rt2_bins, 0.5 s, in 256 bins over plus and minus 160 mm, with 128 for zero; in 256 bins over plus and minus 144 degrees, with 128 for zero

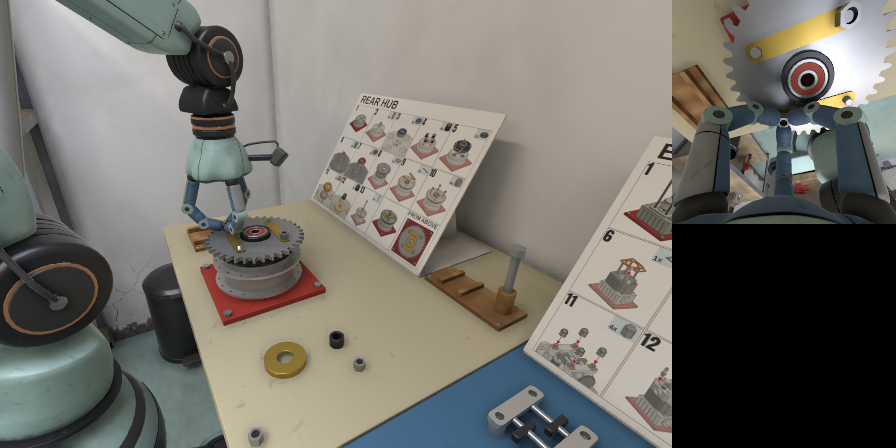R 198 68 93, 0 0 -100, -78 -62 1, 10, tips 0 -13 132, 11 7 133, -11 6 133. Base. Camera 66 -462 345, 49 76 -42, 84 -54 1

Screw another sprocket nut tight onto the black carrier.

0 128 128 127 128 128 175 223 128 125 128 131 130 128 124 130 129 128 128 128
